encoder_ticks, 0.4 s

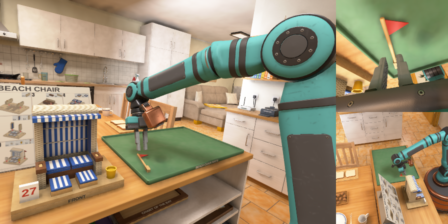R joints -33 10 100 8 93 -160, 541 354 863, -41 -9 -91, 20 -98 1, 17. Base. Camera -127 427 1136, 95 -24 -18, -22 -97 9
1670,2165,3187,2144,3104,231,17,0,0,2048

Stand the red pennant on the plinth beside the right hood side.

1675,2176,3183,2156,3120,223,17,0,0,2048
